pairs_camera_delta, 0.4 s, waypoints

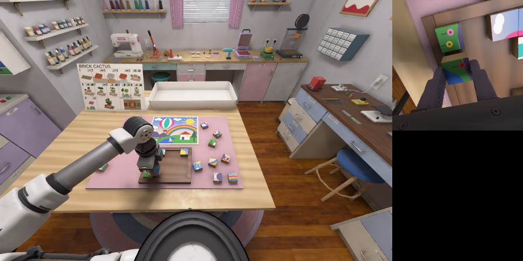R -169 155 559, 0 70 71, 0 -71 70, 35. Base. Camera 579, 0 -71 -71

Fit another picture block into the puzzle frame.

position x=+0 y=+6 z=+6 rotation rx=+0.0 ry=+0.2 rz=+0.1 grip=-5 | base forward=+0 left=+0 turn_left=+0.0
